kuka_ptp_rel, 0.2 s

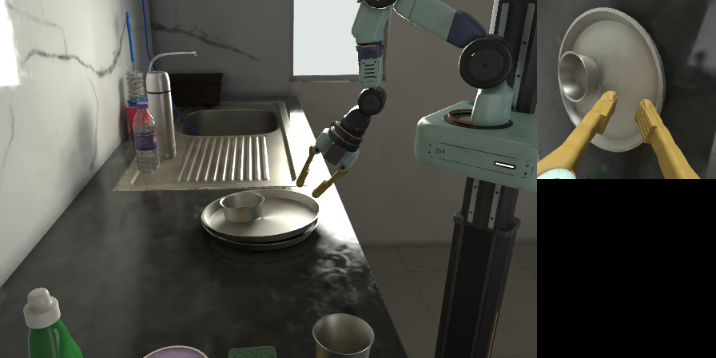R joints 71 49 138 -8 -38 -92, 175 -284 944, 24 -46 -85, -39 76 -52, 24. Torso joints 858. Camera 924 298 1340, -68 -64 -37, -68 73 -1

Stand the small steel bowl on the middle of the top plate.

PTP_REL {A1 -3.65, A2 0.01, A3 -12.22, A4 4.37, A5 16.26, A6 1.53}
